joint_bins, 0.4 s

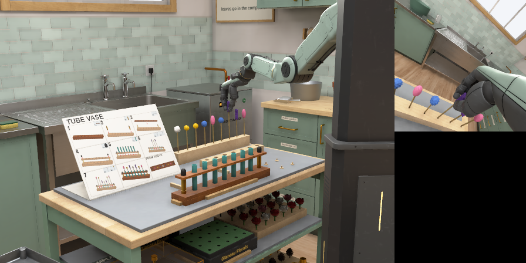R joints -21 47 50 11 -55 -16, 812 339 214, 9 6 -99, 82 56 11, 4, tips 20 45 149, 31 65 150, 9 70 150, -13 49 73. Torso joints 812. Base. Camera -1382 484 592, 98 0 -22, 0 -100 -1

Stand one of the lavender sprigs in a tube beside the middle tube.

123 111 196 124 77 138 0 128 130 128 128 126 128 127 127 127 128 129 126 128 128 128 128
